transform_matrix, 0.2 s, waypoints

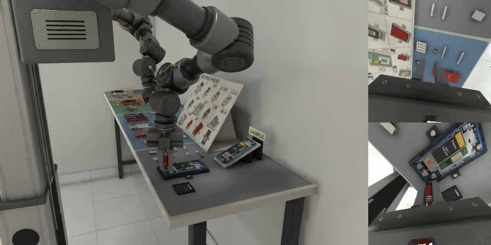R 277 12 43, 0 0 -100, 95 -31 0, 15. L 338 348 133, 35 5 -94, -94 1 -35, 22. Base. Camera 106 -773 430, 27 92 -29, 96 -28 0
right matrix: 0.312 0.950 0.001 0.277 0.950 -0.312 0.003 0.012 0.003 0.000 -1.000 0.043; gripper: 0.015
left matrix: 0.008 -0.938 0.346 0.338 -0.999 0.011 0.052 0.348 -0.053 -0.346 -0.937 0.133; gripper: 0.022
base: 0.000 0.000 0.000

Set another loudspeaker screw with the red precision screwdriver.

right matrix: -0.255 0.967 -0.001 0.276 0.967 0.255 0.003 0.011 0.003 0.000 -1.000 0.043; gripper: 0.000
